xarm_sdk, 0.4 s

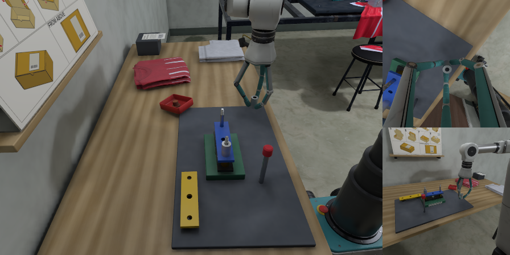R 393 -174 79, 0 0 -100, -100 9 0, 17, tips 0 -14 199, 14 8 199, -13 7 199. Camera 625 473 542, -4 -77 -64, -100 8 -4
arm.set_servo_cartesian([393.2, -174.0, 79.0, -179.9, 0.2, -95.1])
arm.set_gripper_position(82)
arm.move_thumb(0.0, -13.6, 198.8)
arm.move_index(13.9, 8.1, 199.5)
arm.move_middle(-12.9, 7.1, 199.1)

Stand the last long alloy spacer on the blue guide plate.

arm.set_servo_cartesian([441.5, -131.9, 162.7, -180.1, 0.1, -95.0])
arm.set_gripper_position(10)
arm.move_thumb(0.0, -9.6, 197.5)
arm.move_index(7.4, 4.4, 197.2)
arm.move_middle(-6.7, 4.0, 196.9)
